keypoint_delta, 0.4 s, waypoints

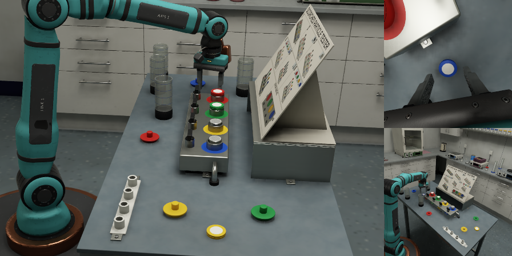R 78 706 1761, 0 100 -1, -95 0 32, 62. Base. Camera 753, 1 44 90, 100 -2 0

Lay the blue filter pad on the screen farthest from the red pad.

R500534500500501501500501501 B500500500
